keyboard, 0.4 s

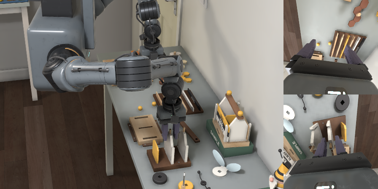R 123 1047 1380, 0 100 0, -97 0 -24, 30. L 59 1023 1802, 0 100 0, 97 0 25, 94. Base. Camera 1165, 1 53 85, 100 -2 0

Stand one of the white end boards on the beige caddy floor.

R> x30
